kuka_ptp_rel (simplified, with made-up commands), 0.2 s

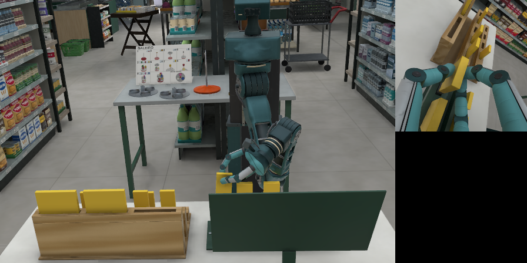R joints -22 28 128 -53 -99 131, 486 -66 1092, 12 -85 -50, -99 -14 0, 7, tips 0 -19 152, 8 4 149, -7 4 149. Torso joints 631. Base. Camera 1604 69 1696, -91 -17 -37, -16 99 -5

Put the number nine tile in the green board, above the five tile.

PTP_REL {A1 -0.40, A2 -0.67, A3 -0.42, A4 -0.49, A5 0.75, A6 0.54}
GRIP(0.0)
SET_thumb({thumb_x 0.0, thumb_y 2.1, thumb_z -1.4})
SET_index({index_x -1.0, index_y -1.0, index_z -1.0})
SET_middle({middle_x 1.0, middle_y -1.0, middle_z -1.0})
